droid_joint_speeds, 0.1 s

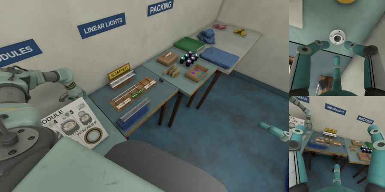R joints 16 29 31 132 -105 102 -131, 386 -218 486, 43 90 -8, 87 -44 -22, 142, tips 0 -82 147, 71 41 147, -71 41 147. L joints 62 72 -102 57 123 -62 -64, 370 659 84, 0 0 -100, -47 88 0, 40, tips 0 28 147, 24 -14 146, -24 -14 146. Torso joints 486. Base. Head 25 50. Camera 94 34 757, 58 27 -77, 42 -91 0

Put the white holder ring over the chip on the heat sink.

[0.00, 0.00, 0.00, 0.00, 0.00, 0.00, 0.00, 0.00, 0.000, 0.000, 0.000, 0.000, 0.000, 0.000, 0.000, 0.000, 0.000, -0.32, -0.26, 0.12, -0.45, 0.21, 0.13, -0.33, 0.72, 0.000, 0.000, 0.000, 0.000, 0.000, 0.000, 0.000, 0.000, 0.000, 0.000, 0.000, 0.000, 0.00, 0.00, 0.00]
